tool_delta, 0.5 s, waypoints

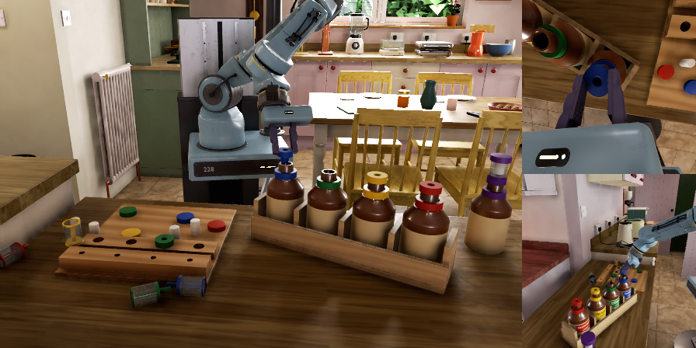R 37 265 872, 9 83 -55, -98 -1 -18, 27. Base. Camera 464, 0 35 94, 100 -1 0

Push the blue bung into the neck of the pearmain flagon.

R490500518500500501494 B500500500
